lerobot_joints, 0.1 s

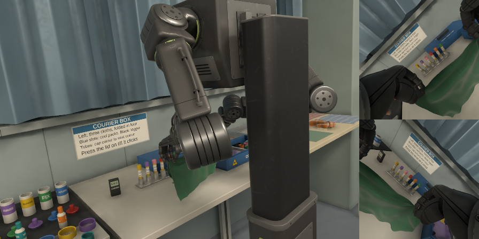R joints -35 24 -43 136 -42 -66 52, 242 -90 163, 14 0 -99, 99 0 14, 0, tips 15 37 101, 17 50 105, 3 49 104, -11 46 102, -23 47 92. L joints -42 17 -34 137 -39 -57 42, 242 93 163, 14 -1 -99, -99 3 -14, 0, tips 14 -38 102, 19 -49 105, 3 -47 104, -11 -42 103, -23 -44 92. Torso joints 913. Base. Camera -464 632 473, 76 -63 -19, -65 -75 -10
{"right_j1.pos": -34.6, "right_j2.pos": 23.9, "right_j3.pos": -42.5, "right_j4.pos": 136.5, "right_j5.pos": -42.0, "right_j6.pos": -65.7, "right_j7.pos": 52.3, "right_grip.pos": 0, "right_thumb_x.pos": 14.5, "right_thumb_y.pos": 37.4, "right_thumb_z.pos": 101.2, "right_index_x.pos": 16.8, "right_index_y.pos": 50.4, "right_index_z.pos": 104.9, "right_middle_x.pos": 3.3, "right_middle_y.pos": 49.2, "right_middle_z.pos": 104.3, "right_ring_x.pos": -10.7, "right_ring_y.pos": 45.6, "right_ring_z.pos": 102.5, "right_little_x.pos": -23.0, "right_little_y.pos": 47.0, "right_little_z.pos": 92.0, "left_j1.pos": -41.7, "left_j2.pos": 17.4, "left_j3.pos": -34.3, "left_j4.pos": 137.1, "left_j5.pos": -38.8, "left_j6.pos": -57.3, "left_j7.pos": 41.8, "left_grip.pos": 0, "left_thumb_x.pos": 13.9, "left_thumb_y.pos": -38.2, "left_thumb_z.pos": 102.1, "left_index_x.pos": 18.6, "left_index_y.pos": -48.5, "left_index_z.pos": 105.4, "left_middle_x.pos": 2.9, "left_middle_y.pos": -46.8, "left_middle_z.pos": 104.2, "left_ring_x.pos": -10.9, "left_ring_y.pos": -42.4, "left_ring_z.pos": 102.5, "left_little_x.pos": -22.7, "left_little_y.pos": -44.4, "left_little_z.pos": 91.9, "t1.pos": 912.6, "forward.pos": 0.0, "left.pos": 0.0, "turn_left.pos": 0.0}

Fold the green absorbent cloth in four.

{"right_j1.pos": -31.9, "right_j2.pos": 23.3, "right_j3.pos": -41.3, "right_j4.pos": 132.0, "right_j5.pos": -37.6, "right_j6.pos": -65.0, "right_j7.pos": 52.2, "right_grip.pos": 0, "right_thumb_x.pos": 14.9, "right_thumb_y.pos": 48.3, "right_thumb_z.pos": 96.2, "right_index_x.pos": 16.6, "right_index_y.pos": 39.2, "right_index_z.pos": 100.8, "right_middle_x.pos": 3.5, "right_middle_y.pos": 45.4, "right_middle_z.pos": 102.6, "right_ring_x.pos": -10.6, "right_ring_y.pos": 46.0, "right_ring_z.pos": 102.4, "right_little_x.pos": -23.1, "right_little_y.pos": 46.9, "right_little_z.pos": 92.0, "left_j1.pos": -38.4, "left_j2.pos": 16.9, "left_j3.pos": -33.3, "left_j4.pos": 132.6, "left_j5.pos": -34.8, "left_j6.pos": -57.7, "left_j7.pos": 41.5, "left_grip.pos": 0, "left_thumb_x.pos": 15.1, "left_thumb_y.pos": -51.1, "left_thumb_z.pos": 96.1, "left_index_x.pos": 17.3, "left_index_y.pos": -37.5, "left_index_z.pos": 100.9, "left_middle_x.pos": 3.3, "left_middle_y.pos": -43.1, "left_middle_z.pos": 102.3, "left_ring_x.pos": -10.9, "left_ring_y.pos": -42.7, "left_ring_z.pos": 102.5, "left_little_x.pos": -22.8, "left_little_y.pos": -44.3, "left_little_z.pos": 91.9, "t1.pos": 912.5, "forward.pos": 0.1, "left.pos": 0.2, "turn_left.pos": 0.0}
